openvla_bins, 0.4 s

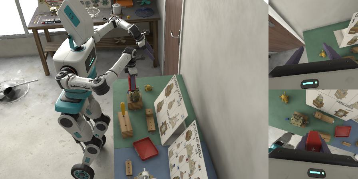R -14 -25 1877, 4 78 63, 27 60 -75, 42. L 141 -267 2181, 57 65 51, -3 63 -77, 90. Base. Camera 1456, -4 -77 -63

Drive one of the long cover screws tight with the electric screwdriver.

115 74 162 128 122 123 64 128 128 128 128 128 128 180 128 128 128
